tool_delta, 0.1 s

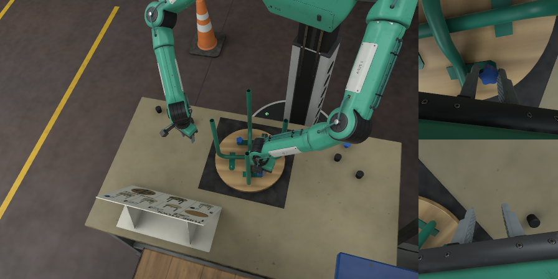R -250 1316 749, 1 100 0, -75 1 66, 43. L 54 1380 598, -1 100 0, 91 1 -42, 28. Base. Camera 1431, -10 87 48, 99 12 0

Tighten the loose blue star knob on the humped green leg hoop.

R500500500500500500500 L498502503499499499514 B500500500
